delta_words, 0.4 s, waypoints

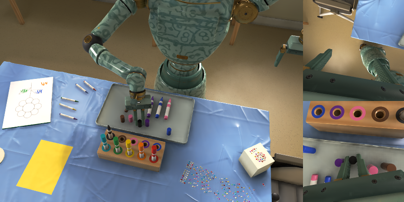R -47 1015 639, 5 87 -50, -100 0 -10, 18. L 548 743 726, 0 100 0, -97 0 23, 110. Base. Camera 1046, 0 80 60, 100 -1 0

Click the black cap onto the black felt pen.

R left 10 up 38 near 7 cw 4 close 17 L right 0 B500500500
